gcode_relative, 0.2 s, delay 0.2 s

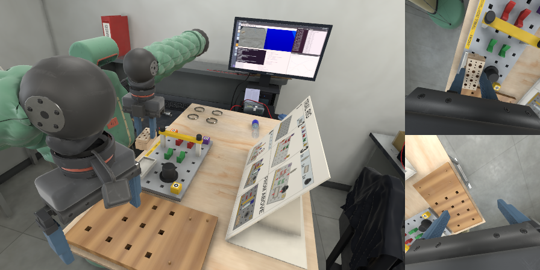R 627 -686 1276, 0 0 -100, -31 -95 0, 110. L 509 -338 1221, 0 1 -100, 100 7 0, 33. Base. Camera 817 -861 1581, -20 83 -52, 96 27 6

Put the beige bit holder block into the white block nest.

T2 G91 G1 X-1.6 Y-4.8 Z-23.7 A0.0 B0.1 C-1.3 S21.9
